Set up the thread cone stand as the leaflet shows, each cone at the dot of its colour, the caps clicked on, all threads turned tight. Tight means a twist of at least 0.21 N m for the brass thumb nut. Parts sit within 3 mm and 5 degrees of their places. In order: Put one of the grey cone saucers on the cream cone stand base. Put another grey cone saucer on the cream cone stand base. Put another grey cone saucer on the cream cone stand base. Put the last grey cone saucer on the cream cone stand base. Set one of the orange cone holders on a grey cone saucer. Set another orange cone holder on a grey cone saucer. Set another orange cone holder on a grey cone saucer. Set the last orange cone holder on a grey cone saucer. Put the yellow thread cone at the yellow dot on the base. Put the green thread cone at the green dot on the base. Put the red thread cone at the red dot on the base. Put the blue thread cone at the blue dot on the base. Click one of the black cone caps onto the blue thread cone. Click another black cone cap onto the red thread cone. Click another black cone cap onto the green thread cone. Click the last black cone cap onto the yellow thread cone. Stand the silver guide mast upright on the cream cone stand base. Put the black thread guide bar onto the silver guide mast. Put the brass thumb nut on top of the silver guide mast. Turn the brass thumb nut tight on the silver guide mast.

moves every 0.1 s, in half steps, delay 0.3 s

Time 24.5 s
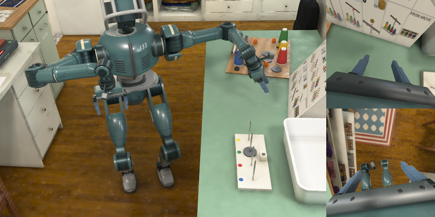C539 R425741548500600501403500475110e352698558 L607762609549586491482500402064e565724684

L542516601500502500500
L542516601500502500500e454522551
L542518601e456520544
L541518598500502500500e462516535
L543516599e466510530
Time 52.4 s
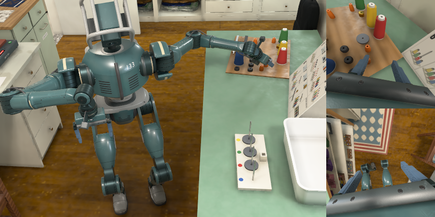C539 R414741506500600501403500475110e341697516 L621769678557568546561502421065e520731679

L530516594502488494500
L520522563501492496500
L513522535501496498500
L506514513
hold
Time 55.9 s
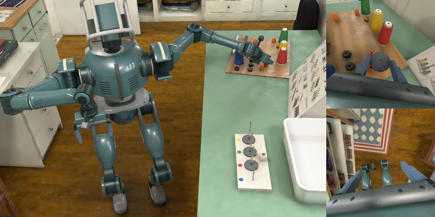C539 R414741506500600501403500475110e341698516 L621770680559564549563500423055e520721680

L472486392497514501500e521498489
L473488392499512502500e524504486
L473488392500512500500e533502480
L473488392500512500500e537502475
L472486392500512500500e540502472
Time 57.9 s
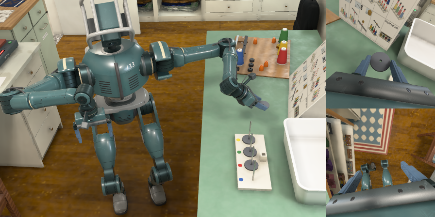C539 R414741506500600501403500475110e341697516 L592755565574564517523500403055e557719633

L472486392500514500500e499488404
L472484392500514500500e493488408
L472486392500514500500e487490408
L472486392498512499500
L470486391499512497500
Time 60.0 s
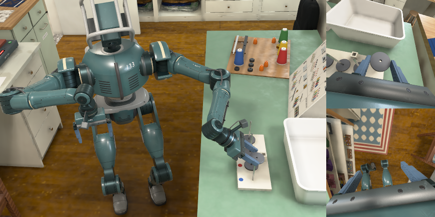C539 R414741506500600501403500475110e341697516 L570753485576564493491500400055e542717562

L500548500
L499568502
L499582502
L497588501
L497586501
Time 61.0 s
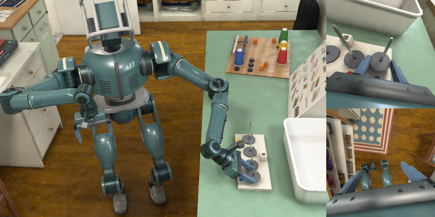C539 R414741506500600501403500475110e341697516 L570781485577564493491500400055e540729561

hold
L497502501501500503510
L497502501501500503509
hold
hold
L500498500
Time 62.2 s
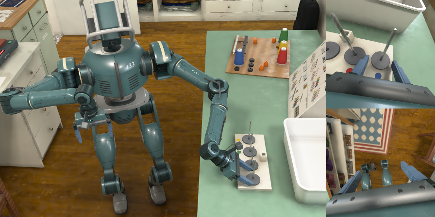C539 R414741506500600501403500475110e341697516 L568780486576565493491500400064e540729561

L516408550500496500500
L522428574499494502500e538464559
L528462593501494504500
L530488605501492504500
L531508607500492506500
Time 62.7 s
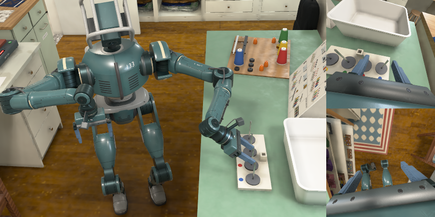C539 R414741506500600501403500475110e341697516 L569754493576565494492499400064e547718569

L533514608500490506500
L532516610500490506500
L530516609500492506500
L530516609500492506500
L530516609501492504500
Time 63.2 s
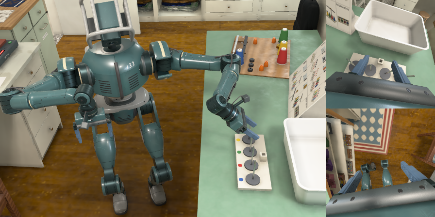C539 R414741506500600501403500475110e341697516 L576750519573568498498499400064e557716592

L529516607501492504500
L530514609500490506500
L531514607500490506500e480510606
L531514607500492506500e473512603
Re503504499 L530514605500492506500e465514602
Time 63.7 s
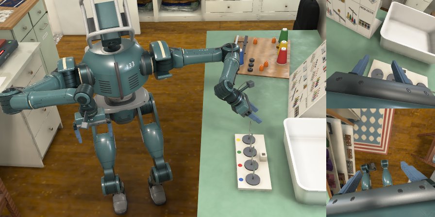C539 R414741506500600501403500475110e341697516 L584754548570571502505498400064e560718620

L531514607498492506500e457512595
L529516607498492506500
L531516607501492504500
L531514607501492504500
L529514607500492506500e443508569
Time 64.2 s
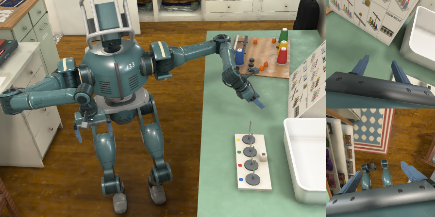C539 R414741506500600501403500475110e341698516 L592757577566575507513497401064e552721647

L530514609498490506500e441510562
L531514607498492506500e442514553
L531512607499492504500
L531514607501492504500
L529514607501492504500
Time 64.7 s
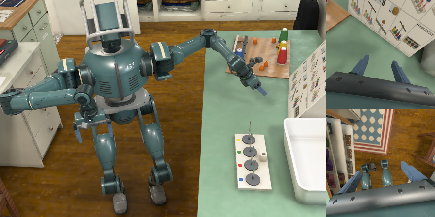C539 R414741506500600501403500475110e341698516 L600761605562578511521498402064e537723667

L531514607500492506500e458508527
L531514607498492506500e465510521
L532516605498492506500e473504516
L531514607501492504500e479504511
L529512607501492504500e487506506
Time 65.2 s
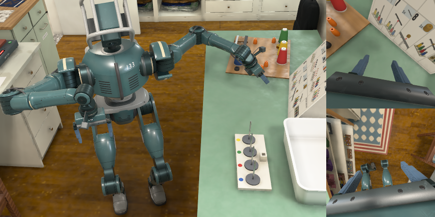C539 R414741506500600501403500475110e341698516 L608765634557581515528498404064e523724678

L529514607501492504500
L529514607501492504500
L531512607501492504500
L532512605499492504500e514506492
L532512605499490504500e524510486
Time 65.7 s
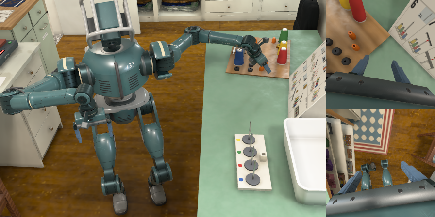C539 R414741506500600501403500475110e341697516 L616769662552584518535499406064e518725680

L529514600501492504500e533508480
L524518575501494503500
L513524545
L506518519500498500500
hold
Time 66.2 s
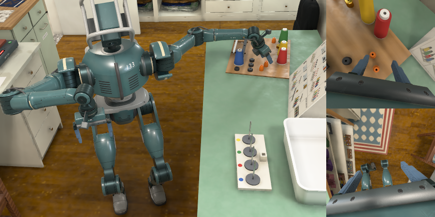C539 R414741506500600501403500475110e341698516 L624772690546586521541499409064e523726678

hold
hold
L503520499500500500477
L503540499
L501548498
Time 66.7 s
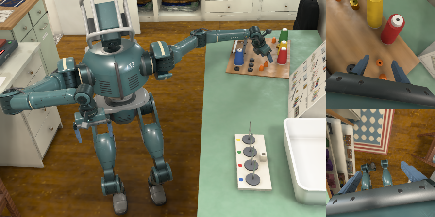C539 R414741506500600501403500475110e341698516 L625776696545587521543500410064e526728676

L501542498
L500526500
hold
hold
hold
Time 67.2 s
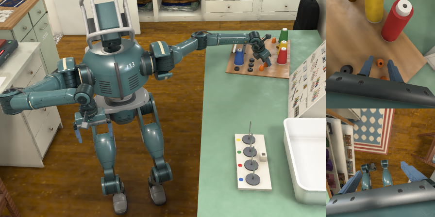C539 R414741506500600501403500475110e341698516 L625784696545587521543500410041e527731675

L500500500500498500460
hold
hold
hold
hold
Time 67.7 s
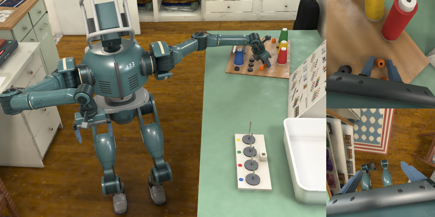C539 R414741506500600501403500475110e341698516 L625786696545587522544500410032e527732675

hold
L499488497
L498464493
L494442476500502500500e491476512
L486434450e479476516
L477444423500504500500
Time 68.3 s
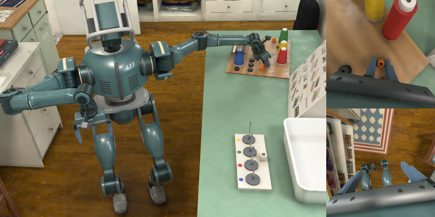C539 R414741506500600501403500475110e341698516 L625785696545587522544500410023e527731675

L472464402499508502500
L472482392499508502500
L472488385499508502500e492496504
L471488387500508500500
L471486387500508500500
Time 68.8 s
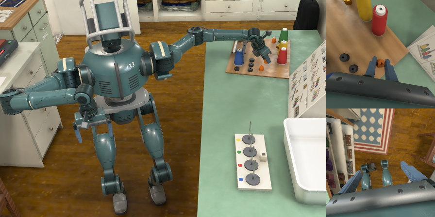C539 R414741506500600501403500475110e341698516 L621771681546586520541500409023e522725679

L468488388499510502500
L471486387499510502500e524496486
L471486387500508500500e528500482
L470486389500508500500e534500476
L471486387500508500500
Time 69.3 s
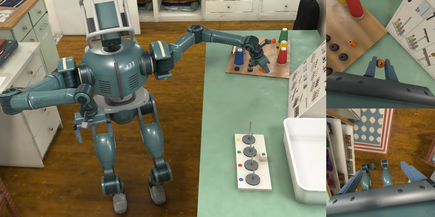C539 R414741506500600501403500475110e341697516 L614767651547586517534500406023e523723678

L471486387499508502500
L472486390499508502500
L472486390500510500500e551498453
L470484389498510499500e552498445
L471484387500508500500e555498437
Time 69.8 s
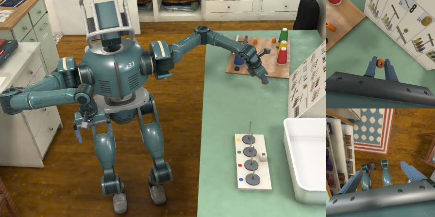C539 R414741506500600501403500475110e341697516 L606763622548587514527500404023e532721671

L472484390500508500500e553496430
L471488387500508500500
L471486387500508500500
L471484387500508500500
L470484389498510499500
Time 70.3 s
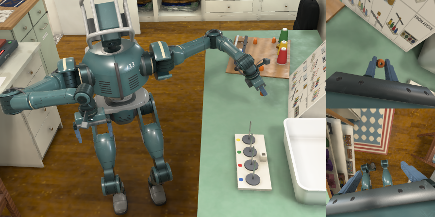C539 R414741506500600501403500475110e341698516 L599760592549587510519500402023e546720656

L472484390498510499500
L473486388500508500500
L473486388500508500500
L471484387500508500500
L472484390498508499500
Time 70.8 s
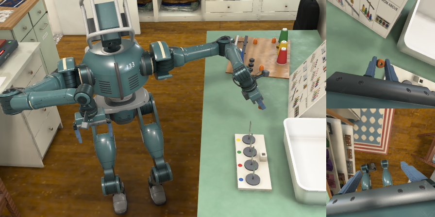C539 R414741506500600501403500475110e341698516 L591756563550587505511500401023e557719633

L472484390499508497500e495490396
L471486387501510498500e489486396
L471482387500510500500
L471484387498510499500
L472484390498508499500
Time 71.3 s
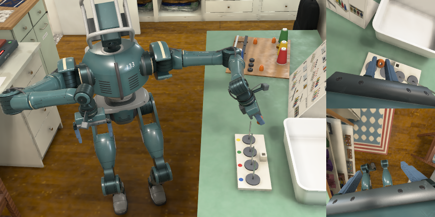C539 R414741506499600501403500475110e341698516 L584752533550587502505500400023e560717605

L473484388498508499500
L471486387498508499500
L470492389499508497500
L477508413499508497500
L487532448
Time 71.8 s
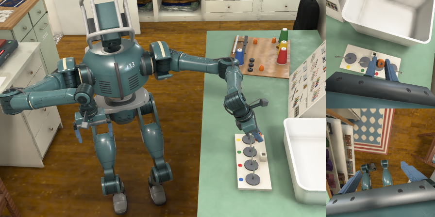C539 R414741506499600501403500475110e341698516 L577748504549587499497500400023e552714578

L498538482
L503522497
hold
L500500500
hold
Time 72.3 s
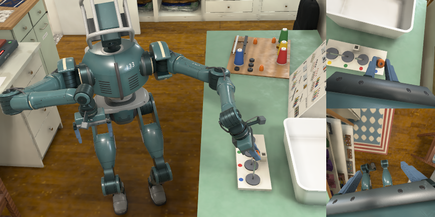C539 R414741506499600501403500475110e341698516 L572752485550586496492500400023e541715561

L500504500
L499508502
L497512501
L500514500
L500522500
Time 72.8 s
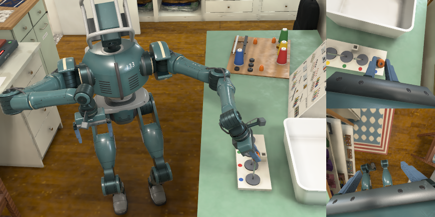C539 R414741506500600501403500475110e341698516 L572753485550586496492500400023e541715561

L500536500
L500554500
L500570500
L500580500
L500582500499500502500
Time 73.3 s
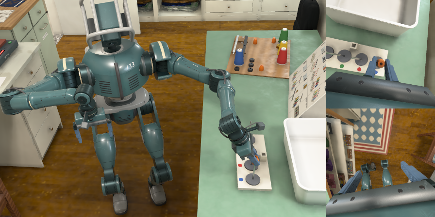C539 R414741506500600501403500475110e341698516 L572760485550586496492500400023e542718562

L498574499
L498556499
L500532500
L500514500
hold
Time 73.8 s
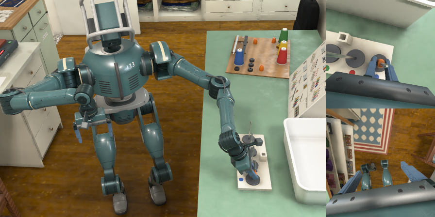C539 R414741506500600501403500475110e341698516 L572780485550587496492500400023e541726562

hold
L499502502502500501518
hold
L500500500
hold
L494488500
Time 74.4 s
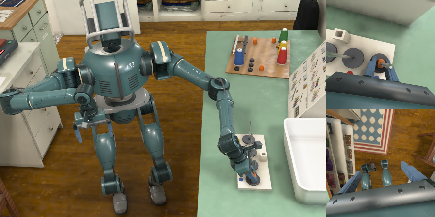C539 R414741506500600501403500475110e341698516 L572782485550587496492500400029e541728562

L483468500
L482438502
L491408501
L499390504
L500384506
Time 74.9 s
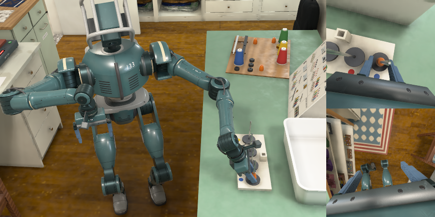C539 R414741506500600501403500475110e341698516 L570780485550587496492500400041e541727562

L506396525
L514416556e535462551
L523452587500502500500e553478581
L526486603
L528510610502502501500
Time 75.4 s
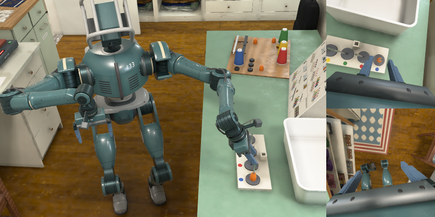C539 R414741506500600501403500475110e341698516 L569753487550587496492500400041e543716564

L527518612502502501500
L527520612
L526520610500502500500
L527520612502504501500
L527518612
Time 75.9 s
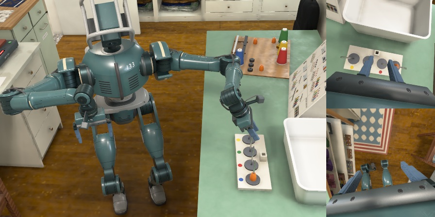C539 R414741506500600501403500475110e341698516 L575748513550586495490500401041e557715589

L528518610501502503500
L526518610499502502500
L527516612
L527516608500502500500
Re500500500 L528518610e460510609
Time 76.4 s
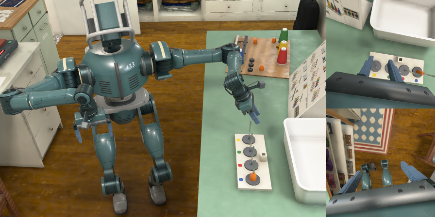C539 R414741506500600501403500475110e341698516 L582752542550587493487500401041e560718619

L528518610502504501500
L527516608
L526516610500502500500
L528516610500502500500e432510588
L527516608e431516577
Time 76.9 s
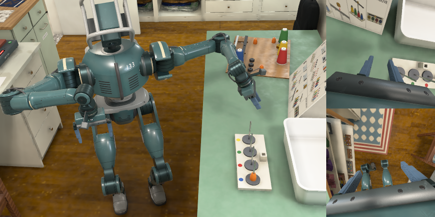C539 R414741506500600501403500475110e341698516 L590757571550586492485500401041e551720649

L528516610499502502500e431512566
L528516610e432510558
L528514608500502500500e435510549
L528516608500504500500e438512541
L528516608e445508533
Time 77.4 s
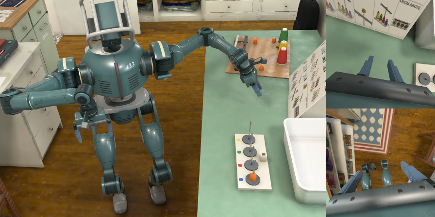C539 R414741506500600501403500475110e341698516 L596761601549587491483500402041e533722671

L528516610500502500500e452510525
L526516610e456512522
L528514610501504498500e465520515
L527510595e482570498
L522504568e501616475
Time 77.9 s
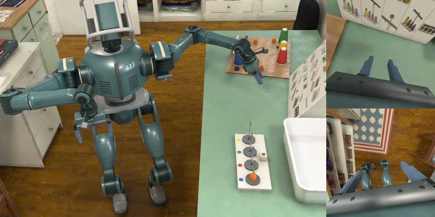C539 R414741506500600501403500475110e341698516 L604765630549587490480499402041e518725681

L514506550e509610465
L511506545e507562475
L511506545503502499500e504522489
L516508561e505514491
L523510587500502500500e508504495
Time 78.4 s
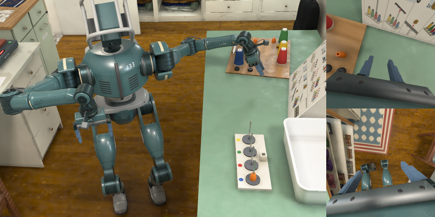C539 R414741506500600501403500475110e341698516 L609768652549587488478499402041e514744679

L528514604500502500500e511492498
L528514608e520480499
L522518591e520484497
L516526561503502499500
L508522531
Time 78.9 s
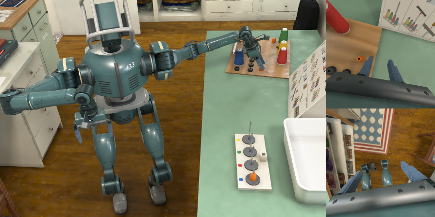C539 R414741506500600501403500475110e341698516 L614771671548587488476499403041e516747676

L504510512
hold
hold
L501504498
L501520498
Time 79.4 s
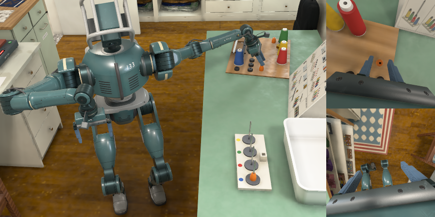C539 R414741506500600501403500475110e341698516 L617776686549587488475500403041e519745676

L501538498
L501548498
L501544498
L500526500
L498510499
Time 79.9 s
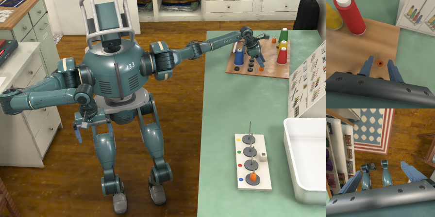C539 R414741506500600501403500475110e341698516 L617780685549587488475500403041e519746675

hold
L500500500
L500500500498500499460
hold
hold
